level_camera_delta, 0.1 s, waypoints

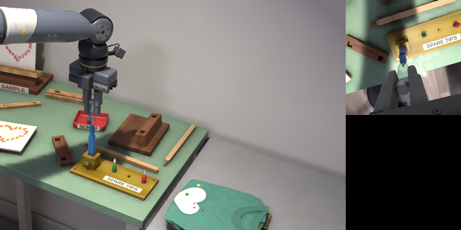R -137 656 1066, 0 100 0, 91 0 -42, 16. Camera 850, 6 52 85, 99 -11 0

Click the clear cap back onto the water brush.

R501529501500500500484
